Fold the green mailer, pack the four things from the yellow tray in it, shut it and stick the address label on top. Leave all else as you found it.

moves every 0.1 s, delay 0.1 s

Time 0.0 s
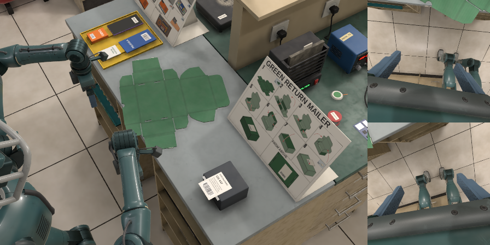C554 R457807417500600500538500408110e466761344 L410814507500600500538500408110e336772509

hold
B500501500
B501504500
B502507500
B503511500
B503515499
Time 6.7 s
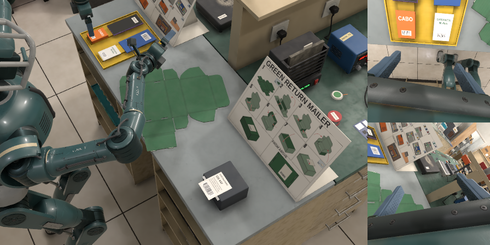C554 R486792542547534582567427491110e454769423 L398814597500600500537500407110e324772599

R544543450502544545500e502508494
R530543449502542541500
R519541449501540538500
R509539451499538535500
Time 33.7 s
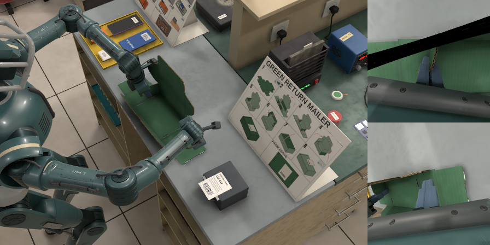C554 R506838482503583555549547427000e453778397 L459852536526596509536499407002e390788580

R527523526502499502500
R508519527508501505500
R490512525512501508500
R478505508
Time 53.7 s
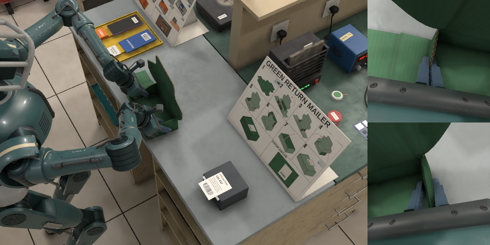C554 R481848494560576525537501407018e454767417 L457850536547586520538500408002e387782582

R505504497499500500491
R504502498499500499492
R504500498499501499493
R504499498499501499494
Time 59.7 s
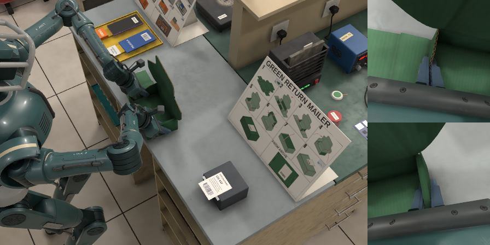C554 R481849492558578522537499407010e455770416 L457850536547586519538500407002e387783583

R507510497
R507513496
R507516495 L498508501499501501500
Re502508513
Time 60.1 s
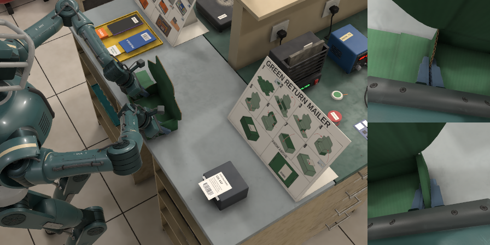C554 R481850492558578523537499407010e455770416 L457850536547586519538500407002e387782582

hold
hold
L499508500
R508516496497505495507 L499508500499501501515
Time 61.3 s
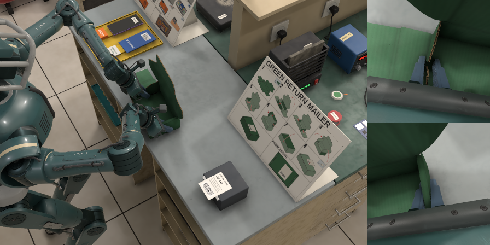C554 R483848494559577525539500408009e455770415 L457851536547587518537500407017e387782583

hold
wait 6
R501502499500500499510
R501501499500500499509
hold
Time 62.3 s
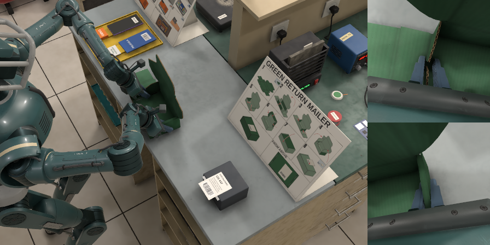C554 R483848494559577525539500408017e455770415 L457851536547587518537500407017e387782583

hold
hold
R501502498500500500482
Re499498502
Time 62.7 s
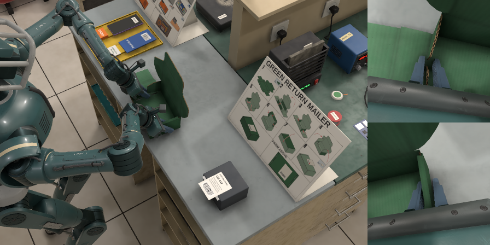C554 R483848494559576526539500408014e455770415 L457851536547587518537500407017e387782583

R500501499
R500500499
L500500500
hold
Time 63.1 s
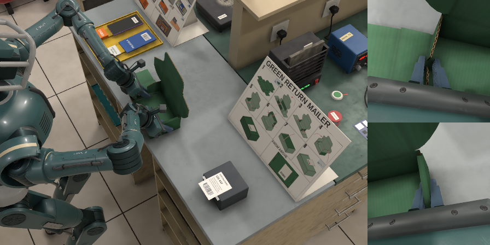C554 R483848493559577525539500408009e455769415 L457851536547587518537500407017e387783583

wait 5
R500500499
hold
hold
hold
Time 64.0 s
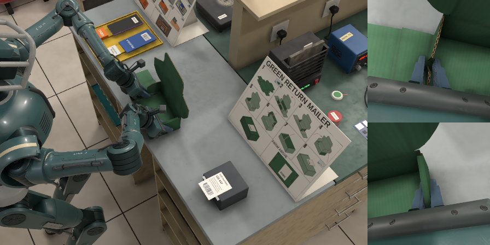C554 R483848493559577525539500408009e455769415 L457851536547587518537500407017e387783583

R500503500500500500507
R500506500
R500509500
R500511500500500499500
R500513500
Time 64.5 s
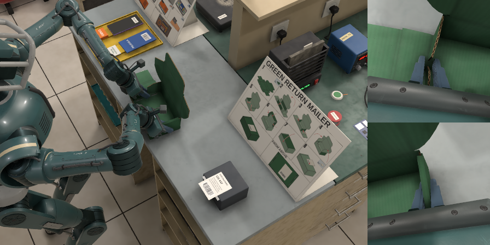C554 R483849493558577525539500408009e455769415 L457851536547587518537500407017e387783583

R499515500
hold
R499515500
hold
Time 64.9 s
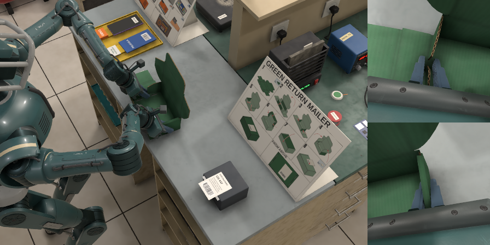C554 R483849493559577525539500408009e455770415 L457851536547587518537500407017e387783583

hold
hold
hold
R499515500500500499510
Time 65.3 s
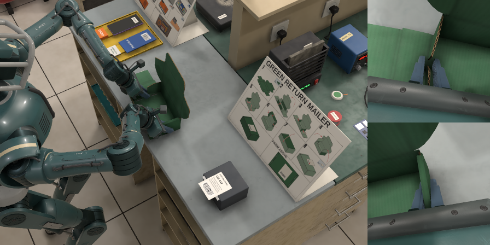C554 R483849493559577525539500408009e455770415 L457851536547587518537500407017e387783583

R500516499500500499504
R500517499
hold
hold
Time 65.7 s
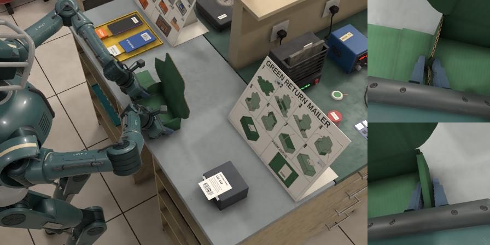C554 R483849493558578525539501408019e455770415 L457851536547587518537500407017e387783583

R501515498500500497497
R501515498500500497497
R501515498500500497497
hold
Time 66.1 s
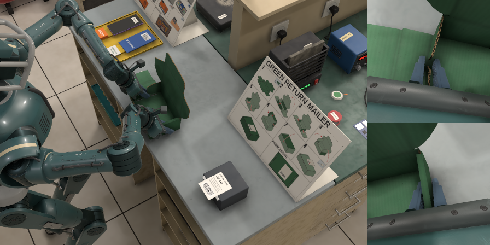C554 R483850493557578525540501408013e455770415 L457851536547587518537500407017e387783583

hold
hold
L498484499
L495468498
L495459497
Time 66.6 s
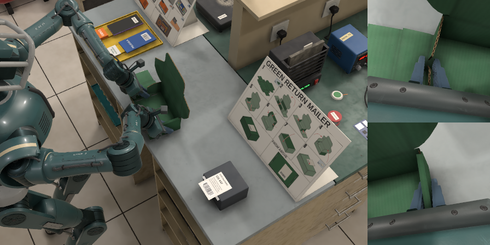C554 R483850493557578526540501408013e455770415 L456846536547586518537499407017e385780583

L495463497
L497477498e497484499
L500492500e499492499
hold
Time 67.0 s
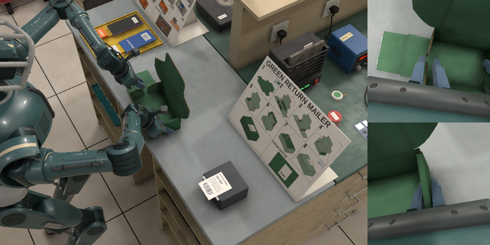C554 R483850493557578526540501408013e455770415 L454834535547586518537500407017e384774584

hold
L501501500
hold
R501516498500501496497
R501518498
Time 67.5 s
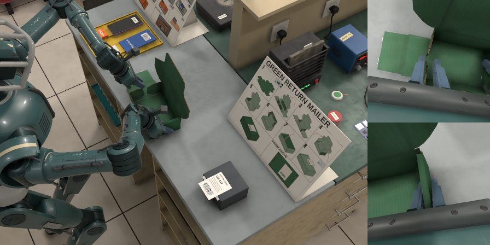C554 R483850493557578526540501408012e455770415 L454834535547587518537500407017e384774584

R501520499501500495497
R501521499
R501523498501500495500
R501525498501501494500
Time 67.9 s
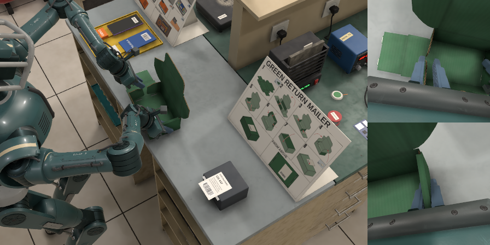C554 R483850493558578526540501408010e455770415 L454834535547586518537500407017e384774584

R501526498
hold
R501526498501501494500
hold
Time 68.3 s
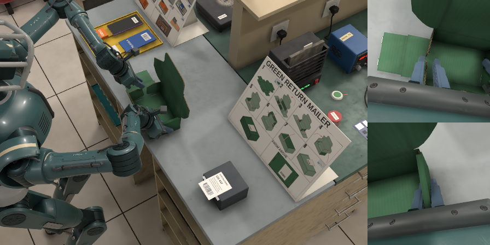C554 R483850494558577526540501408010e455771415 L454834535547586518537500407017e384774584

hold
hold
R501523497501502496500 L512515505500499501503
R501519497 L519528509500497501500
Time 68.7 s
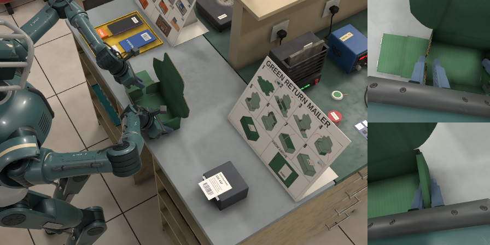C554 R483850494558577527541501409010e455771415 L454834535547586518537500407018e384775583

R501515497500502497500 L516532507500498500497
R501511497e501504506 L507526502
R501507497500502496500e501503504 L502522500500500500500
R501504497500502497500e501503502 L501520500
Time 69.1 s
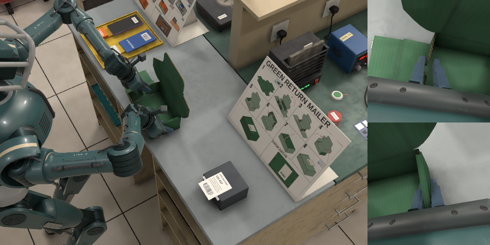C554 R483849494557578527541501409010e455770415 L459844537546586520539500408017e387780582

R501504498e501503502 L501513500
Re501503502
R501504499500500497500 L500501500
hold
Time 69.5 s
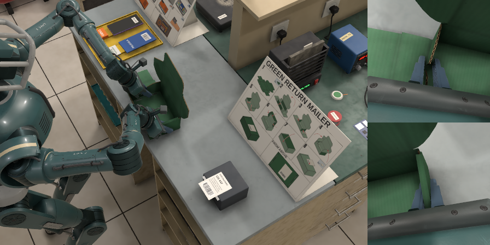C554 R483849493558577525539500408009e455769415 L459850537546587520539500408017e388783582

hold
R500500500500500500500
hold
hold
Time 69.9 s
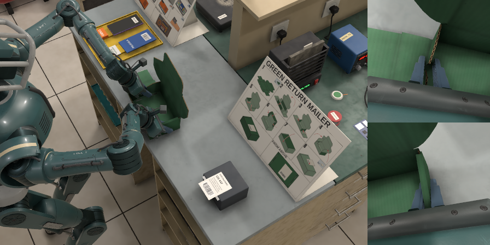C554 R483849493557578525540500408009e455769415 L459850537546587520539500408017e388783582

R501501500
hold
R501501500500500499503 L500501500500500500482
hold
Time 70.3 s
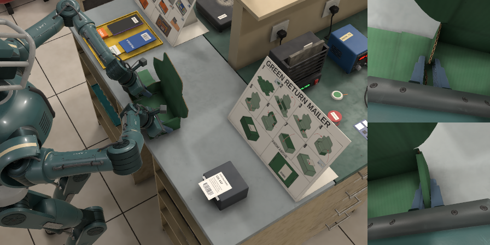C554 R483849493558578525540500408009e455769415 L459850537546587520539500408017e388783582

hold
hold
hold
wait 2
L500503500
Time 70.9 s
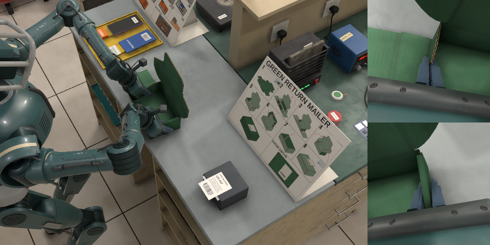C554 R483849493558578525540500408013e455769415 L459850537546587520539500408002e388783582

L500505500
R500502500500500500500 L500507500
L500509501
hold
hold
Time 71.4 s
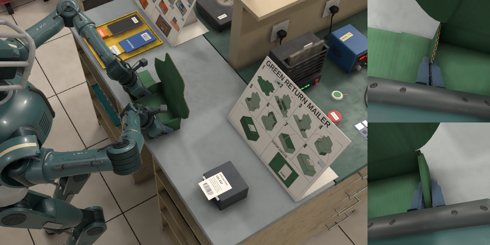C554 R483849493558578525540500408013e455769415 L460850537546587519539500408003e388783582

L499509501499500503500
L498509500497500506500
L497510500496499509500
L497509500496499509500
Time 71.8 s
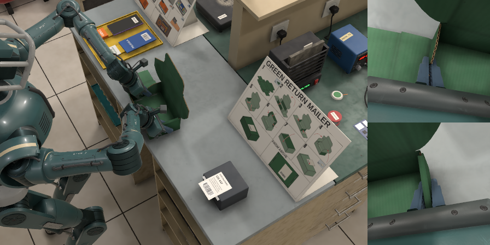C554 R483849493558578525540500408013e455769415 L459851536543589518539500408003e388783581

L498508500497500507500
hold
hold
L498507501498499504500
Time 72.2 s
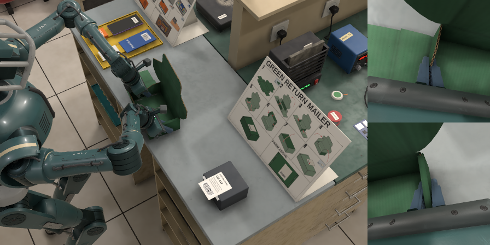C554 R483849493558578525540500408012e455769415 L459851536537592516539500408003e389783581

L498508500497499507500
L498508500496500509500
L498508500496500509500
hold
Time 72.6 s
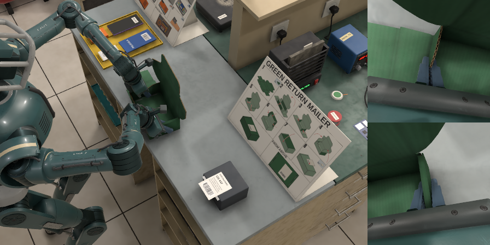C554 R483849493558578525540500408013e455769415 L458852536530595513539500408003e390784580

hold
L499505501
L499505501499500502500
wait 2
R501503499500501499497
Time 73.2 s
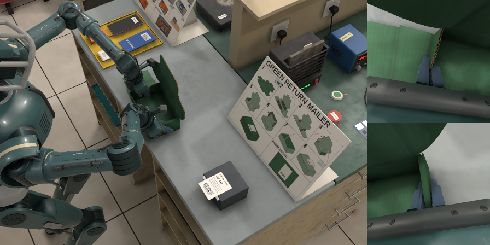C554 R483849493558578525540500408013e455769415 L458852536528595512539500408002e390784580

R502504499500501498500
R502505499500500498497
R501505499
R501507499
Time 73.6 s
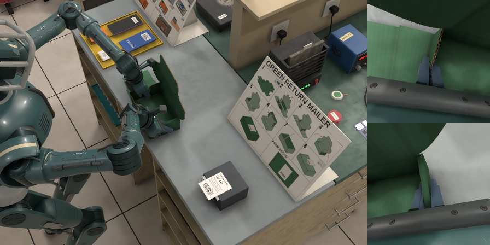C554 R483849493559577525539500408009e455769415 L458852536528595512539500408002e390784580

R501510499
R501512498
R501514498
R501515498
hold
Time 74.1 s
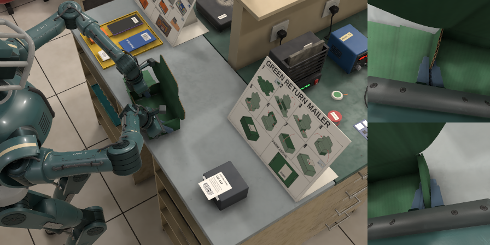C554 R483849493559577525539500408010e455770415 L458852536528595511539500408002e390784580

hold
R501515498
R501517498
hold
R501517498
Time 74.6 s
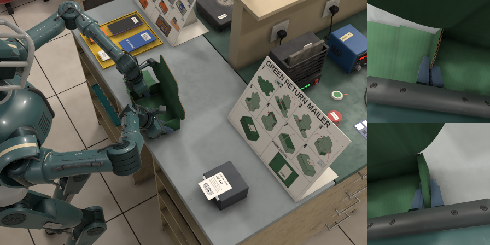C554 R483849493559577525539500408010e455770415 L458852536528595511539500408002e390784580

hold
hold
hold
R501517498500500500495 L499505500499500502515
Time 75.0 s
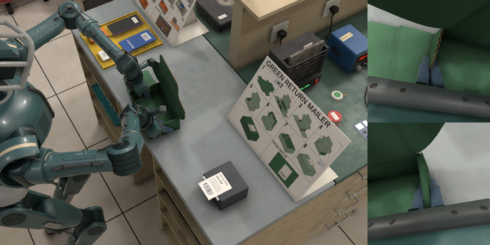C554 R483849493559577525539500408010e455770415 L458852536528595511539500408002e390784580

L499503500
R501516498 L499499500
R501513498 L497485501e498488501
R501509498 L496468498
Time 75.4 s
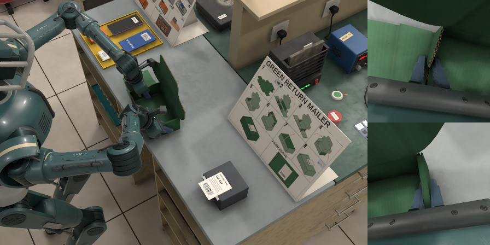C554 R483849493559577525539500408009e455770415 L457850536526596511539500408017e389783580

R501505498 L494459496
R501502499 L491462499499500500482
R501501499 L484471513491500497500
R501501499 L477481528482500495500
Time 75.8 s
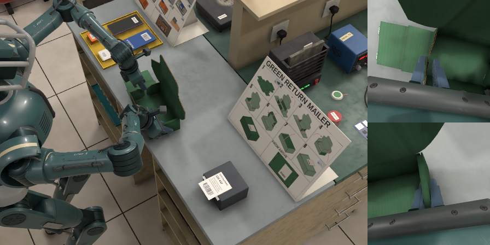C554 R483849493559577525539500408009e455770414 L453835537528596507539495408007e383776585

R500501500503500500500 L473487537477501493500
R500501500505500501500 L473491537476502493500e428515534
R501501499507500503500e500503487 L476499534478501493500
R501501499508500503500 L479510533480501494500
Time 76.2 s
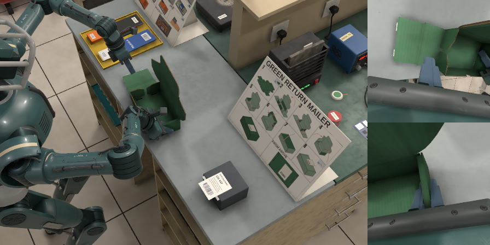C554 R483849492557577530539506408009e455771411 L442831552537590475536462415000e355782599

R501501499508500503500 L482523530482501495500
R500501499507500503500 L485532529484501495500
R500501499 L486538528485501495500
R500501500502500500500 L487537527486501495500
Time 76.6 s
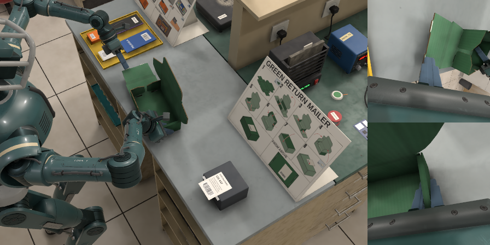C554 R484849492554576536538516409009e455773406 L436842564543578454531440427000e338790601

L491524517491500497500
hold
L501500500
L501500500
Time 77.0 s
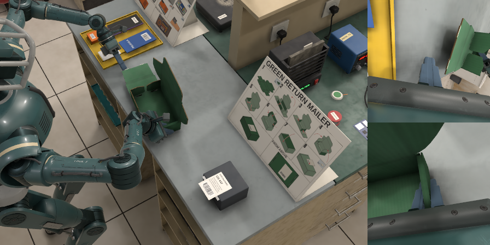C554 R483849492554576537538517409009e455773406 L433848568545572448529433432000e335793601

L501501499
L505504491
L510506483
L511505479
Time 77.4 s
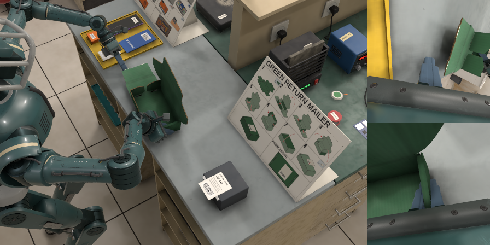C554 R483849492554576537538517409009e455773406 L435849565545573448529433432000e338794601

R501501500500500499500 L509501481
R500502500496500497500 L506494487499499498500
R500503500492500496500e501494516 L505487492498497496500
R500504500489500495500 L508478493498497496500
